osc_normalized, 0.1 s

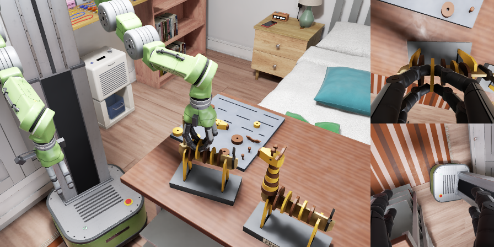R 387 -194 93, -23 0 -97, -97 1 23, 126, tips 18 -74 147, 18 74 147, -18 74 147, -18 -74 147. L 664 186 178, 0 -1 -100, 88 47 -1, 1, tips 18 9 146, 18 -9 147, -18 -9 146, -18 9 146. Base. Camera 1234 -314 855, -62 48 -62, 63 77 -3

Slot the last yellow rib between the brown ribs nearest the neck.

[0.000, 0.000, 0.000, 0.000, 0.000, 0.000, -1.00, 0.000, 0.000, 0.000, 0.000, 0.000, 0.000, 0.000, 0.000, 0.000, 0.000, 0.000, 0.000, 0.000, 0.000, 0.000, 0.000, 0.000, 0.000, 0.94, 0.000, 0.009, 0.002, 0.000, -0.012, 0.003, 0.000, -0.007, 0.002, 0.000, 0.008, 0.003, 0.000, 0.000, 0.000]
